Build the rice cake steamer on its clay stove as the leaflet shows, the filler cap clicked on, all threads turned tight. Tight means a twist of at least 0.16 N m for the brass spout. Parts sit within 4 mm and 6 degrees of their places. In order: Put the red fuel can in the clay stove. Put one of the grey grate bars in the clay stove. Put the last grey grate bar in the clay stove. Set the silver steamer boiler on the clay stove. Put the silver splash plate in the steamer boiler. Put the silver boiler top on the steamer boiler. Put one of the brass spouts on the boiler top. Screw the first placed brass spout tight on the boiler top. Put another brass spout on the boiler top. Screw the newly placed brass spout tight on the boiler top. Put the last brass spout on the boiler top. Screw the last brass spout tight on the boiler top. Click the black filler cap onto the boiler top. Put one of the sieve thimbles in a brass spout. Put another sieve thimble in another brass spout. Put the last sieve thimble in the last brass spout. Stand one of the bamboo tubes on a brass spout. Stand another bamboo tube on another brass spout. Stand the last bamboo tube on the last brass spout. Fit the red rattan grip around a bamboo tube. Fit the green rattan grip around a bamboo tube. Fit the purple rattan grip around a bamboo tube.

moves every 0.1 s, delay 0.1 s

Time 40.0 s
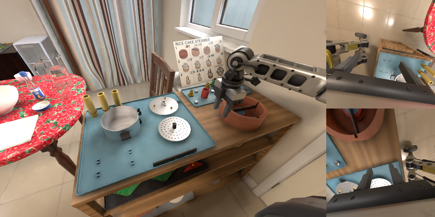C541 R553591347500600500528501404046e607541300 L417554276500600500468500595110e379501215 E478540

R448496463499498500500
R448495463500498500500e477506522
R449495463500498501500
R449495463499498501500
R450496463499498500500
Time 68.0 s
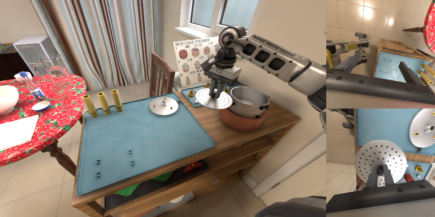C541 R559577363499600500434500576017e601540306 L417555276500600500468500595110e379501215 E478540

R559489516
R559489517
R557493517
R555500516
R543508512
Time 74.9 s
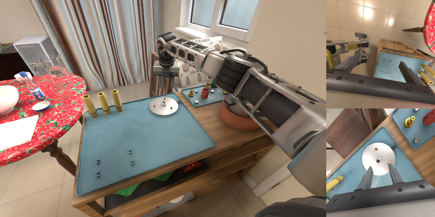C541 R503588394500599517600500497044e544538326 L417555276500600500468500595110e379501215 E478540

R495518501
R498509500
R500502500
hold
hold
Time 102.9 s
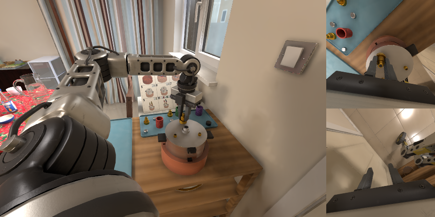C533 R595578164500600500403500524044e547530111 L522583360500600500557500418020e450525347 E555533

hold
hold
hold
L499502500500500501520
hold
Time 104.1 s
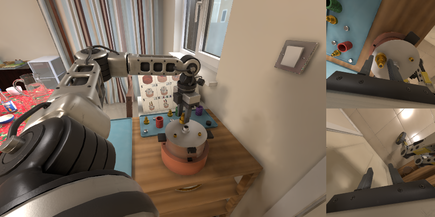C533 R595578164500600500403500524044e547530111 L521583360499600500553500415040e451525347 E555533

L500500500500442500500e499496499
L499500500500441500500
L500499500501441500500
L500500500500441500500
L500501500500441500500
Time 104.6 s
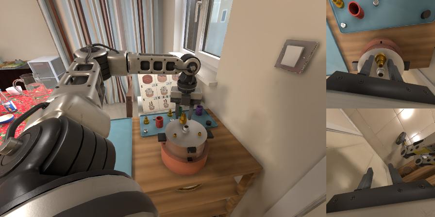C533 R595577164500600500403500524044e547530111 L521582360499600500600501506040e451524347 E555533

L500500500500441500500e501498500
L500500500500441500500
L500500500501441500500
L500501500501441501500e501498500
L500500500500441500500
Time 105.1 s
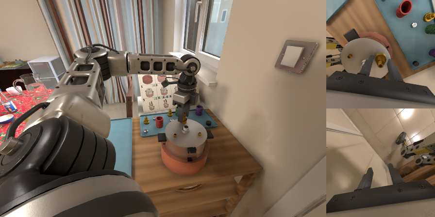C533 R595578164500600500403500524044e547530111 L521583360499600500540500592040e451524347 E555533

L500499500500441500500
L499500500500441500500e501498500
L500500500501441500500
L501500500501441500500
L500500500500441500500
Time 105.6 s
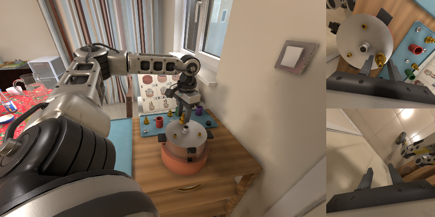C533 R595578164500600500403500524044e547530111 L521583360500600500437500578040e451524347 E555533

L500500500500441500500
L500500500500441501500
L500500500500441501500
L500500500501441500500
L500500500501441500500
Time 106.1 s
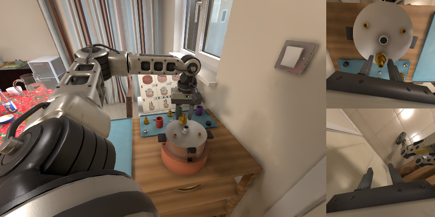C533 R595578164500600500403500524044e547530111 L521583360499600499400499491040e451524347 E555533

L500500500500441500500e499496499
L500500500500441500500
L500500500500441500500
L500500500500454500500
L500500500500477500500
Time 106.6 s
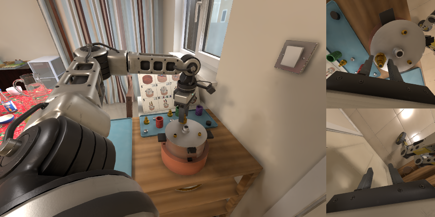C533 R595578164500600500403500524044e547530111 L521583360500600500462500407040e451523347 E555533

hold
hold
hold
L500500500500500500460
hold
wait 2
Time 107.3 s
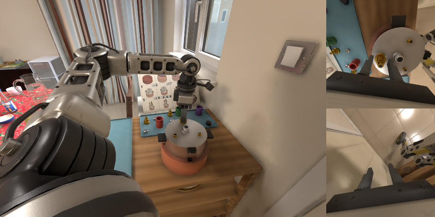C533 R595578164500600500403500524044e547530111 L521583360500600500482500402040e451523347 E555533

hold
hold
hold
hold
L500500500500514500500
L500500500500537500500
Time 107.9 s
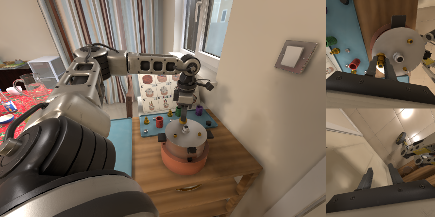C533 R595578164500600500403500524044e547530111 L521583360500600500480500402020e451523347 E555533

L500501500500553500500e501499500
L501501500500558500500
L501501500500559500500
L500500500500559500500
L500500500500559500500
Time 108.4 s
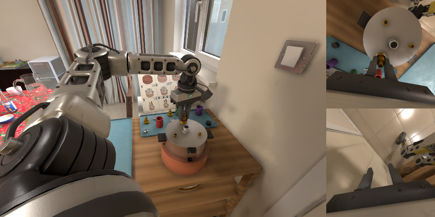C533 R595578164500600500403500524044e547530111 L522583360500600500404500473020e451524347 E555533

L500500500499559500500e500499500
L500500500499559500500
L500500500500559500500
L500500500500559500500
L500500500499559500500e501499500
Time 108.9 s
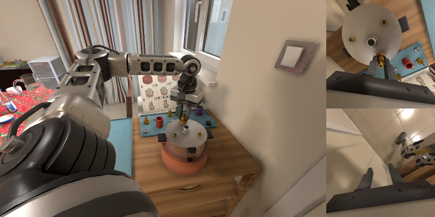C533 R595578164500600500403500524044e547530111 L522583360500600500424500565020e451525347 E555533

L500500500499559500500
L500500500500560500500
L500500500500560500500
L500500500499559500500e501499500
L500500500499559500500
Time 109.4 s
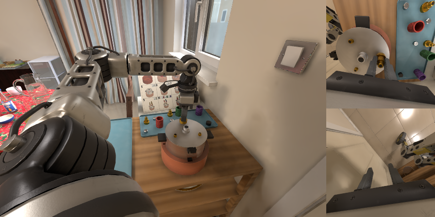C533 R595578164500600500403500524044e547530111 L522583360500600500534500594020e451525347 E555533

L500500500500559500500
L500500500500559500500
L499500500499559501500e500499500
L499500500499559501500
L500500500499559500500
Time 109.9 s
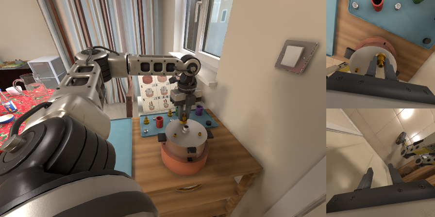C533 R595578164500600500403500524044e547530111 L522583360500600500599500513020e451525347 E555533

L500500500499559500500
L500500500500559500500e501498500
L500500500500559500500
L500500500500559501500
L500500500500546501500
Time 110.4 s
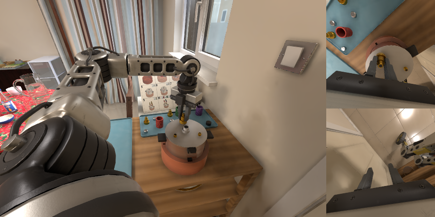C533 R595578164500600500403500524044e547530111 L522583360500600500558500418020e451526347 E555533

L500500500500523501500
hold
hold
L500500500500500500520
hold
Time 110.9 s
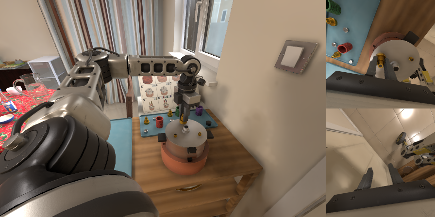C533 R595578164500600500403500524044e547530111 L522583360500600500540500408020e451526347 E555533

hold
hold
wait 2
L500500500500496500500
L500499500500476500500
L500499500500454500500e501498500
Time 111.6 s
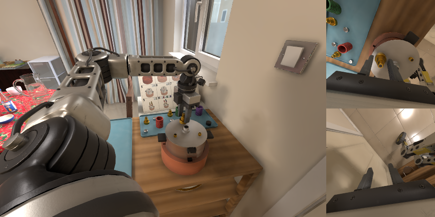C533 R595578164500600500403500524044e547530111 L522583360500600500542500409040e451526347 E555533

L499500500500443500500
L500500500500441500500
L500500499500440500500e502498500
L500499500500441500500
L500499500500441500500
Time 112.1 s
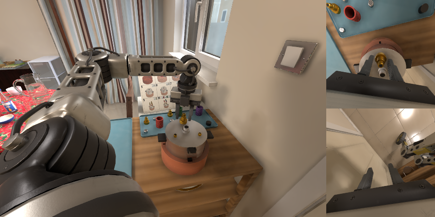C533 R595578164500600500403500524044e547530111 L522583360500600500599500485040e451526347 E555533

L500500500500441500500
L500501500500441500500e501498500
L500501500500441500500
L500499500500441500500
L500500500500441500500e501499500
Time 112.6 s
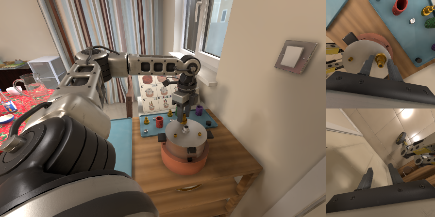C533 R595578164500600500403500524044e547530111 L522583360500600499559501581040e451525347 E555533

L500500500500441500500
L500500500501441500500
L500500500501441501500e502497500
L500500500500441501500
L501500500500441500500
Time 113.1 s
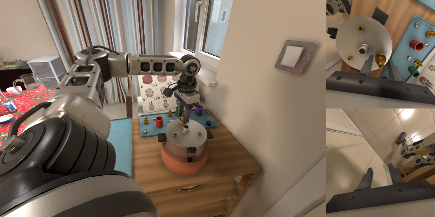C533 R595578164500600500403500524044e547530111 L522583360499600500455500590040e451525347 E555533

L500500500500441500500
L500500500500441500500e499496499
L500500500501441500500
L500500500501441500500
L499500500500441500500
